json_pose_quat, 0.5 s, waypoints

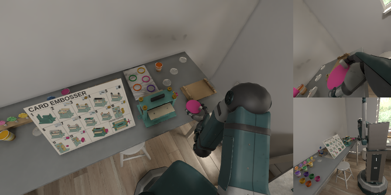R 437 313 915, 28 94 -20, 95 -30 -5, 80, tips 15 -2 124, 21 97 125, 4 90 125. Base. Head 48 58. Camera -14 224 1618, 35 39 -85, 74 -67 0
{"arm": {"position": [0.437, 0.313, 0.915], "rotation": [0.393, -0.632, -0.445, -0.498], "gripper": 0.080, "thumb": [0.015, -0.002, 0.124], "index": [0.021, 0.097, 0.125], "middle": [0.004, 0.090, 0.125]}, "base": [0.000, 0.000, 0.000], "head": [0.836, 1.012]}

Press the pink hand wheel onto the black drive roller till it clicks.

{"arm": {"position": [0.449, 0.324, 0.964], "rotation": [0.399, -0.645, -0.438, -0.482], "gripper": 0.067, "thumb": [0.016, 0.006, 0.125], "index": [0.021, 0.088, 0.126], "middle": [0.004, 0.091, 0.125]}, "head": [0.834, 1.012]}
